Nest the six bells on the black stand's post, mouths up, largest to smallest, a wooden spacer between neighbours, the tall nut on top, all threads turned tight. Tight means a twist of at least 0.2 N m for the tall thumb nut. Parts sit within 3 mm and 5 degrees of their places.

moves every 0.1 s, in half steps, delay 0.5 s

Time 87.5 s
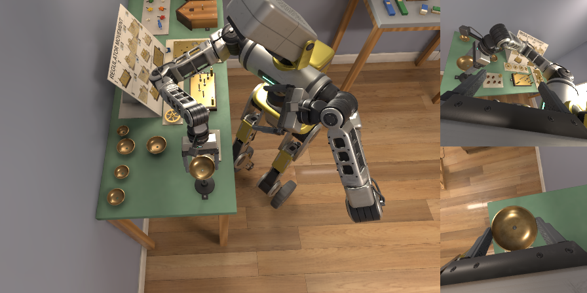C562 R482739352503591458400500491089e447716433 L527679375423547543529467590110e597704308

R500568500
R500562500
R501548503
R499532502500500500512
R500514500
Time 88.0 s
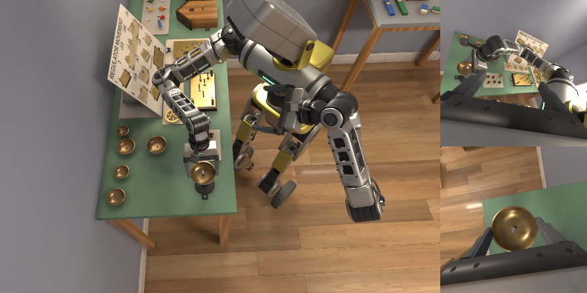C562 R482752352503591458400500491089e448722436 L527679375423547543529467590110e597704308

R500504500
hold
hold
hold
R500474500
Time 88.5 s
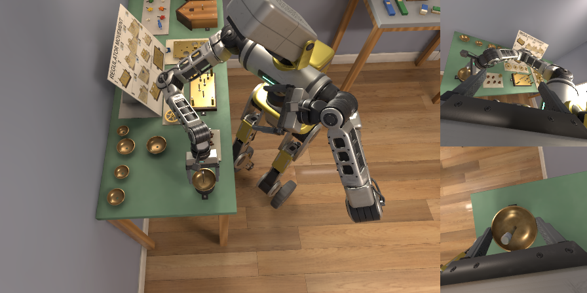C562 R482767352503591458400500491100e450728440 L527679375423547543529467590110e597704308

R500446500
R500422500
R499406502
R498402514
R498418532
R493474558501496498500
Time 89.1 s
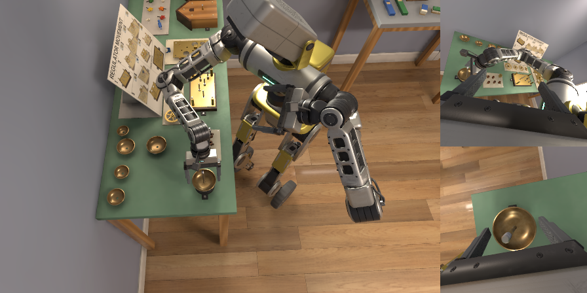C562 R482763352503591458400500491101e450728439 L527679375423547543529467590110e597704308

R490530580503494499460
R489564584502494501460
R491574579502494501460
R493576573503494499466
R493572569501494498500
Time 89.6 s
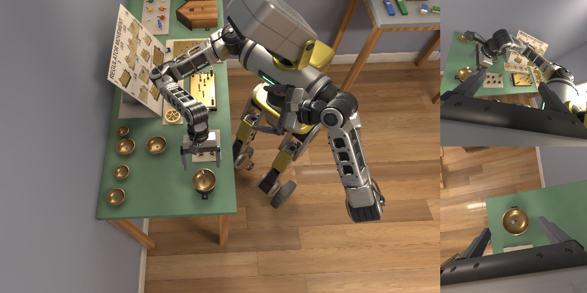C562 R482741357503591458400500491101e446717437 L527679375423547543529467590110e597704308

R493558553500496500500
R495538537502496501500
R499520519502498501500
hold
hold
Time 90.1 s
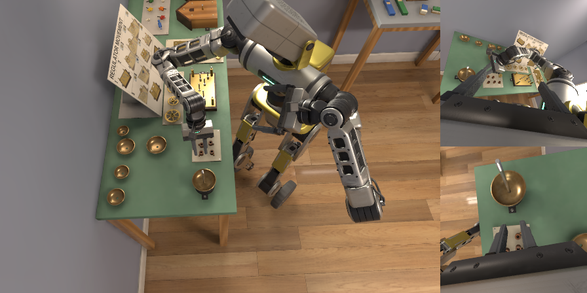C562 R479759379506591460401500485027e444723462 L527679375423547543529467590110e597704308

hold
R501518498
R501534498
R501538498
R500534500
R500520500
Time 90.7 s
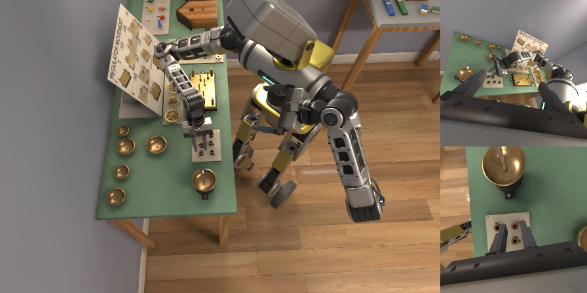C562 R478766386507591460401500483027e446723474 L527679375423547543529467590110e597704308

R502508501
hold
R500500500500500500481
hold
hold
